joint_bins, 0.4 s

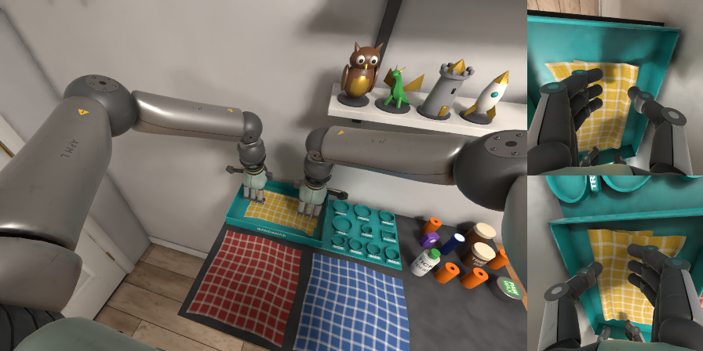R joints 97 -2 -119 68 -61 5 -17, 637 29 56, 23 0 -97, -97 -1 -23, 33, tips 0 -26 145, 23 24 147, 0 25 146, -23 25 147. L joints 100 31 -121 86 -57 -2 -34, 645 209 55, 24 0 -97, 97 0 24, 33, tips 0 26 145, 23 -25 147, 0 -25 147, -23 -24 146. Torso joints 789. Base. Camera 136 27 650, 69 22 -69, 31 -95 0

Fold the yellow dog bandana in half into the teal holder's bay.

127 127 133 125 116 151 123 68 128 128 128 128 128 128 128 128 128 128 128 128 129 128 130 128 113 150 127 68 128 128 128 128 128 128 128 128 128 128 128 128 128 128 128 128
